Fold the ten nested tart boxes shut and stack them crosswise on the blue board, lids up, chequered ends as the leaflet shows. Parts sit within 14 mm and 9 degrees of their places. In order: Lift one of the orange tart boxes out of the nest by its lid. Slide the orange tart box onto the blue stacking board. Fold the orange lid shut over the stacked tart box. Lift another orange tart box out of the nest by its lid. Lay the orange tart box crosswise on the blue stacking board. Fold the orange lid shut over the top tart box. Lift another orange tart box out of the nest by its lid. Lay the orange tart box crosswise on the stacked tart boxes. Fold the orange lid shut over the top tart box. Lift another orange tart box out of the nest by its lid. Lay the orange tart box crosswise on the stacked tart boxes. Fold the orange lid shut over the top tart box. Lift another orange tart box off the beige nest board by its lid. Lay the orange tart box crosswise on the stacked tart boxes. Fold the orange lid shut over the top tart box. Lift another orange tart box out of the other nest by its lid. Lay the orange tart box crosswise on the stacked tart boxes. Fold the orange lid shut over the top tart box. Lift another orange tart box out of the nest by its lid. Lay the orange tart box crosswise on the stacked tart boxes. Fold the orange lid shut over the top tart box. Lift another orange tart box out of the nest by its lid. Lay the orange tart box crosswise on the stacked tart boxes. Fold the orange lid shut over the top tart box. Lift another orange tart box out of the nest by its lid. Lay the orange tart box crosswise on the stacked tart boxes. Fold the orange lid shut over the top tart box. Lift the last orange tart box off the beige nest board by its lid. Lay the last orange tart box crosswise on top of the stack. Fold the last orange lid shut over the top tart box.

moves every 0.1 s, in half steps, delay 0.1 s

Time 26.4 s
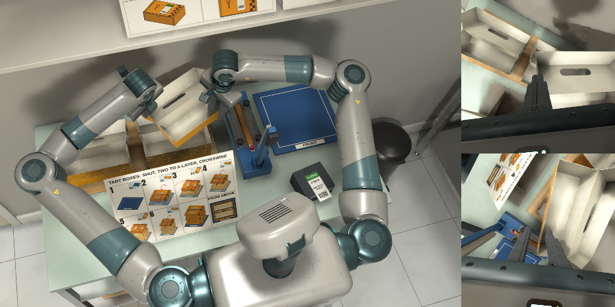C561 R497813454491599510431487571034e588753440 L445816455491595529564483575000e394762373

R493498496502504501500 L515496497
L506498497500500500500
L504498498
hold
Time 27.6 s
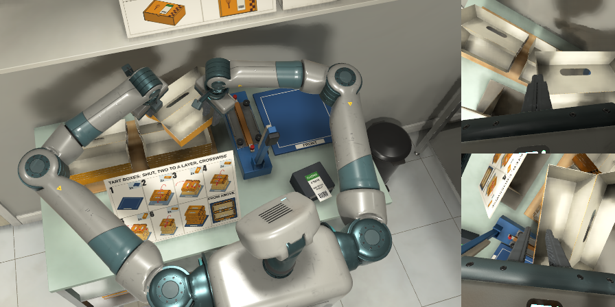C561 R495822454492599509432487573034e586759441 L447815455491595529564484575000e395761374

hold
hold
R504498498500500500466
hold
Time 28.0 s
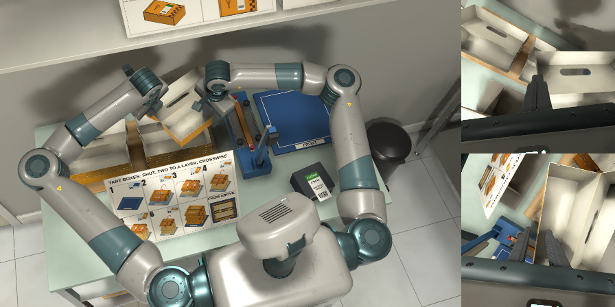C561 R495823454491599510432487573016e586759441 L447815455491595529564484575000e395761374

L503498499
hold
L503498499502498501522
hold
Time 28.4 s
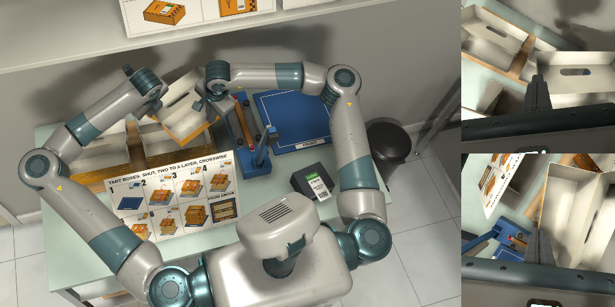C561 R495823454491599510433487573001e586759441 L447815455491595529564483575011e395761374

hold
R501498498
L503494495
L499480486
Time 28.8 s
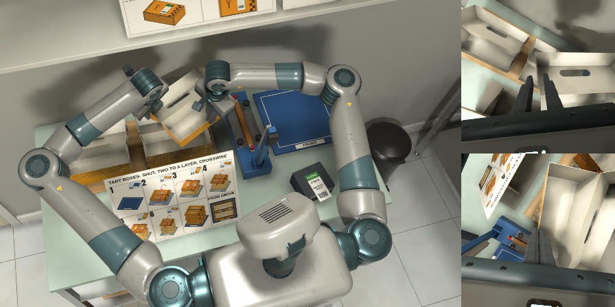C561 R495823454492599509432487573001e586760441 L447815455490595529563483576022e395761374

L492468473499500497500
L474478457502502492500
L458502449506504485500
L462528458513508477500
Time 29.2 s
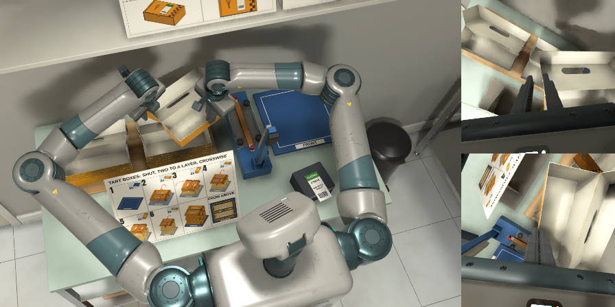C561 R495823454492599509432487573001e586760441 L443812450494595530563480575022e390761368

L477546476518512469500
L495554493521514463500
L505556503523514460500
L509554505523514460500
